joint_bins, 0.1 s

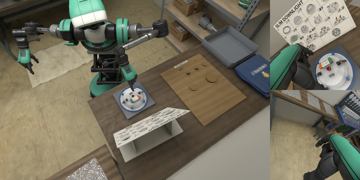R joints 122 105 -69 129 -85 87 -155, 397 -382 1014, 0 0 -100, 100 1 0, 55, tips 15 -1 125, 15 94 125, 6 43 74, -10 40 66, -22 39 60. L joints -21 120 59 121 82 -90 87, 511 258 992, 0 0 -100, -83 -55 0, 70, tips 15 12 123, 15 -103 125, 6 -43 74, -10 -40 66, -21 -39 59. Torso joints 134. Base. Camera 1064 339 1870, -50 -4 -87, -2 100 -3

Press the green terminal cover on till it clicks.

128 128 128 128 128 128 128 145 128 128 128 128 128 128 128 128 128 128 128 128 128 128 128 129 128 128 128 128 127 128 185 128 128 128 128 128 128 128 128 128 128 128 128 128 128 128 128 128 128 128
